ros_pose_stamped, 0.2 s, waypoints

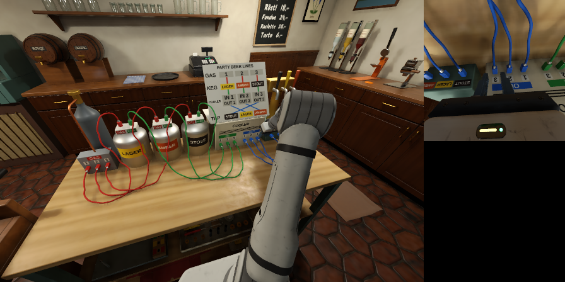R 634 -339 904, 51 2 -86, -3 100 0, 27. Base. Camera 8 129 1396, 78 -20 -60, -24 -97 0
pose: {position: {x: 0.6345, y: -0.3388, z: 0.9041}, orientation: {x: -0.017, y: 0.965, z: 0.003, w: 0.263}}
gripper: {position: 0.0269}
base: {forward: 0.0000, left: 0.0000, turn_left: 0.000}

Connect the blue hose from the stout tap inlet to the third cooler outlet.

pose: {position: {x: 0.5917, y: -0.3397, z: 0.9434}, orientation: {x: -0.017, y: 0.965, z: 0.004, w: 0.261}}
base: {forward: 0.0002, left: 0.0000, turn_left: 0.000}
